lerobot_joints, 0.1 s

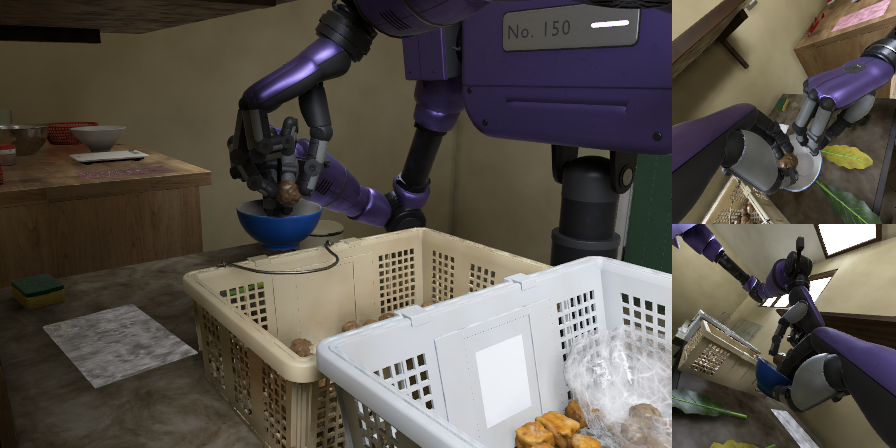R joints -4 23 20 128 100 -67 -52, 562 -287 157, 38 66 -64, 32 56 77, 5, tips 26 66 217, 41 95 219, 11 97 219, -17 75 98, -39 73 88. L joints 100 3 -88 107 63 -79 73, 585 -209 219, -2 3 -100, -83 55 3, 34, tips 26 -51 219, 42 -112 220, 11 -111 219, -17 -70 114, -37 -69 103. Torso joints 408. Camera 1055 627 395, -54 -80 -25, -83 56 0
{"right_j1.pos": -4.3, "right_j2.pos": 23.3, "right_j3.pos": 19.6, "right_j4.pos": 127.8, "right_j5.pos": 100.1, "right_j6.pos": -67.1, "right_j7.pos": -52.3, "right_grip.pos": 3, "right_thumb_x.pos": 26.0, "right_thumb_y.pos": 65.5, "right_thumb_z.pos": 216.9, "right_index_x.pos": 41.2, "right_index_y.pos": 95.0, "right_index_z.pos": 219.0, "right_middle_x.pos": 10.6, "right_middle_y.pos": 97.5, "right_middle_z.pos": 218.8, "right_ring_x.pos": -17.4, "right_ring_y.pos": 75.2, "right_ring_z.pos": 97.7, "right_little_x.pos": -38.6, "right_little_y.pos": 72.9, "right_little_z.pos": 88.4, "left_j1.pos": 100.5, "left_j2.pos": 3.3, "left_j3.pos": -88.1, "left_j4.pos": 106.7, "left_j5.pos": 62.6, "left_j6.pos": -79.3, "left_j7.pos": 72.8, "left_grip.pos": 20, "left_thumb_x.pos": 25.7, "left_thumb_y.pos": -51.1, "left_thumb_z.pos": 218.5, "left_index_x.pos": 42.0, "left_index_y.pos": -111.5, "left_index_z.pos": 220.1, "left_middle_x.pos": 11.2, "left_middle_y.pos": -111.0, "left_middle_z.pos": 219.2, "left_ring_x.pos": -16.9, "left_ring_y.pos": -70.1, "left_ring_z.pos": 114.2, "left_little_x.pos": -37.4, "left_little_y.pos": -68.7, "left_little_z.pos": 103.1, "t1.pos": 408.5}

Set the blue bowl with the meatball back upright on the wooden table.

{"right_j1.pos": -4.5, "right_j2.pos": 23.0, "right_j3.pos": 19.6, "right_j4.pos": 127.6, "right_j5.pos": 100.5, "right_j6.pos": -67.0, "right_j7.pos": -52.9, "right_grip.pos": 0, "right_thumb_x.pos": 28.2, "right_thumb_y.pos": 86.9, "right_thumb_z.pos": 210.2, "right_index_x.pos": 39.6, "right_index_y.pos": 87.1, "right_index_z.pos": 216.1, "right_middle_x.pos": 9.9, "right_middle_y.pos": 87.9, "right_middle_z.pos": 214.1, "right_ring_x.pos": -18.1, "right_ring_y.pos": 75.2, "right_ring_z.pos": 98.0, "right_little_x.pos": -37.6, "right_little_y.pos": 72.4, "right_little_z.pos": 89.3, "left_j1.pos": 98.0, "left_j2.pos": 2.4, "left_j3.pos": -90.3, "left_j4.pos": 106.7, "left_j5.pos": 57.4, "left_j6.pos": -77.6, "left_j7.pos": 75.1, "left_grip.pos": 11, "left_thumb_x.pos": 26.0, "left_thumb_y.pos": -55.1, "left_thumb_z.pos": 217.8, "left_index_x.pos": 41.2, "left_index_y.pos": -109.0, "left_index_z.pos": 219.1, "left_middle_x.pos": 11.2, "left_middle_y.pos": -109.7, "left_middle_z.pos": 218.8, "left_ring_x.pos": -17.0, "left_ring_y.pos": -70.1, "left_ring_z.pos": 114.1, "left_little_x.pos": -37.1, "left_little_y.pos": -68.8, "left_little_z.pos": 103.3, "t1.pos": 410.1}
